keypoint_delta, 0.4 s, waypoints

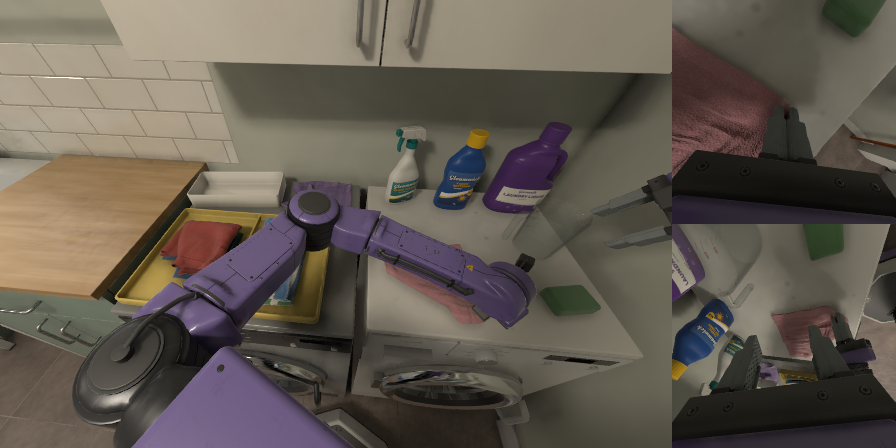R 511 326 307, -28 90 32, -10 31 -95, 57. L 365 538 250, 46 85 26, 49 0 -87, 4. Base. Head 32 46. Camera 573, 0 72 69, 100 0 0

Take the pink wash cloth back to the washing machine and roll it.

R499500500 L502503498503501490494501508
